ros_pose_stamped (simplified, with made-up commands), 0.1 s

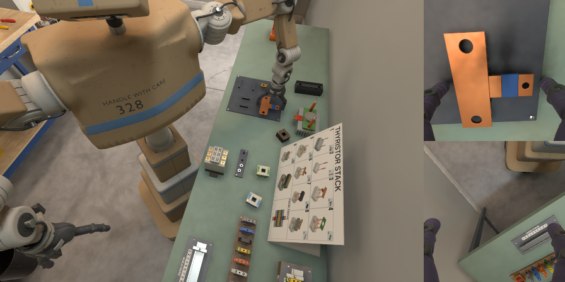R 314 -352 290, 0 0 -100, 0 100 0, 126, tips 0 -74 146, 0 74 147. L 120 574 20, 0 0 -100, 78 63 0, 112, tips 0 64 146, 0 -64 147. Base. Camera 567 -106 918, -43 29 -86, 57 82 -1
right_pose: {position: {x: 0.3137, y: -0.3521, z: 0.2899}, orientation: {x: -0.001, y: -1.000, z: 0.000, w: 0.001}}
right_gripper: {position: 0.1261}
right_thumb: {thumb_x: 0.0000, thumb_y: -0.0744, thumb_z: 0.1461}
right_index: {index_x: 0.0000, index_y: 0.0736, index_z: 0.1467}
left_pose: {position: {x: 0.1196, y: 0.5737, z: 0.0204}, orientation: {x: 0.432, y: 0.902, z: 0.000, w: 0.001}}
left_gripper: {position: 0.1117}
left_thumb: {thumb_x: 0.0000, thumb_y: 0.0643, thumb_z: 0.1461}
left_index: {index_x: 0.0000, index_y: -0.0640, index_z: 0.1470}
base: {forward: 0.0000, left: 0.0000, turn_left: 0.000}

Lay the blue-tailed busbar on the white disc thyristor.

right_pose: {position: {x: 0.3138, y: -0.3521, z: 0.2901}, orientation: {x: -0.001, y: -1.000, z: 0.000, w: 0.000}}
left_pose: {position: {x: 0.1197, y: 0.5737, z: 0.0206}, orientation: {x: 0.432, y: 0.902, z: 0.001, w: 0.001}}
left_gripper: {position: 0.1008}
left_thumb: {thumb_x: 0.0000, thumb_y: 0.0563, thumb_z: 0.1461}
left_index: {index_x: 0.0000, index_y: -0.0600, index_z: 0.1470}
base: {forward: 0.0001, left: -0.0002, turn_left: 0.000}
